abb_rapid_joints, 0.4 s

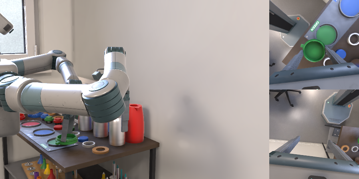R joints 106 76 -82 132 -71 105 -122, 397 -390 259, 0 0 -100, 0 100 0, 128. L joints 98 22 -109 126 96 -77 61, 404 78 75, -13 10 -99, 64 77 -1, 100. Torso joints 629. Base. Camera -243 -1421 626, 57 80 -19, 82 -58 2
T_ROB_R: MoveAbsJ [105.6,76.0,-81.7,131.8,-71.3,104.8,-121.6], vmax, fine, tool0;
T_ROB_R: g_MoveTo 128.0;
T_ROB_L: MoveAbsJ [98.3,22.4,-108.9,126.3,95.6,-76.7,61.0], vmax, fine, tool0;
T_ROB_L: g_MoveTo 99.6;
Set_torso [628.7];
Set_base [0.0,0.0,0.0];

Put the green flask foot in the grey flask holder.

T_ROB_R: MoveAbsJ [105.5,76.1,-81.8,131.8,-71.4,104.7,-121.7], vmax, fine, tool0;
T_ROB_L: MoveAbsJ [99.6,33.4,-112.2,133.0,91.3,-79.6,41.6], vmax, fine, tool0;
T_ROB_L: g_MoveTo 89.8;
Set_base [0.0,-0.1,0.0];
